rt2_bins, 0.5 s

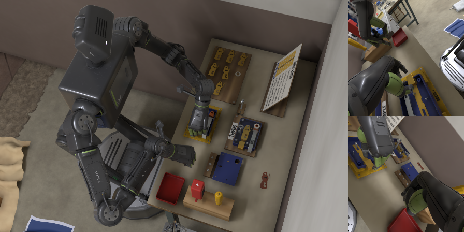R 375 -106 91, 0 -1 -100, 91 41 -1, 0, tips 21 44 80, 18 47 124, 6 44 74, -10 40 66, -22 39 60. L 365 54 49, 1 3 -100, -1 100 3, 24, tips 15 -20 124, 15 -74 126, 6 -43 74, -10 -40 66, -22 -39 59. Base. Camera 669 -725 1755, -22 42 -88, 94 33 -7

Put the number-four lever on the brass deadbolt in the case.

0 128 128 128 128 128 128 255 128 128 128 128 128 128 128 128 128 128 128 128 128 128 128 128 128 131 128 128 128 189 128 129 128 128 127 128 128 128 128 128 128 128 128 128 128 128 128 128
